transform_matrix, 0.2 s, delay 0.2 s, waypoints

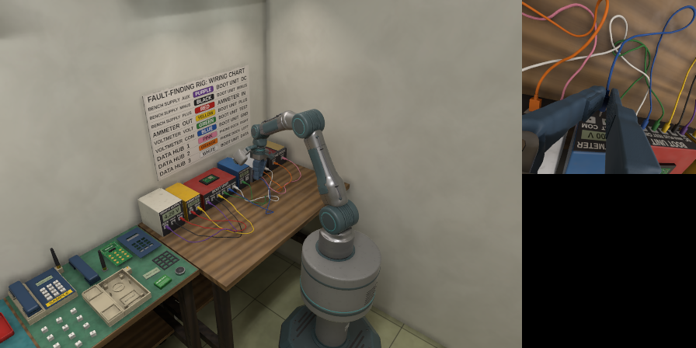R 570 -102 93, -2 17 -98, -3 98 17, 8. Base. Camera -512 1146 1087, 56 -66 -51, -77 -64 -1
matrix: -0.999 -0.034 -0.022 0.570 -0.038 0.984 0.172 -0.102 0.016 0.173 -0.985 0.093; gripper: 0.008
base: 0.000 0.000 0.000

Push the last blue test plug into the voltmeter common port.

matrix: -1.000 0.012 -0.001 0.599 0.012 0.987 0.162 -0.108 0.003 0.162 -0.987 0.061
base: 0.000 -0.001 0.000
